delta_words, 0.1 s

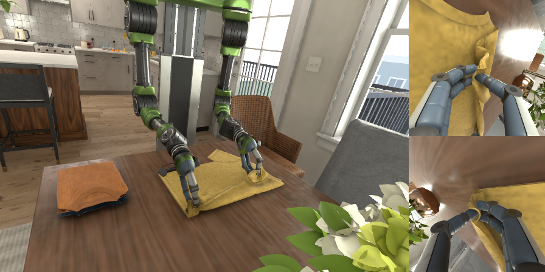R 24 430 494, 38 71 -60, -17 69 71, 0, tips 0 -6 141, 12 7 144, -12 6 144. L 259 431 698, 37 71 -60, 37 -71 -60, 0, tips 0 5 140, 12 -8 144, -12 -7 144. Base. Camera 465, 5 39 92, 99 -12 0

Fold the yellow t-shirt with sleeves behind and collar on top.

R up 2 near 3 open 1t500495501i500504501m500505501 L right 2 up 3 near 2t500507502i500496501m500495501
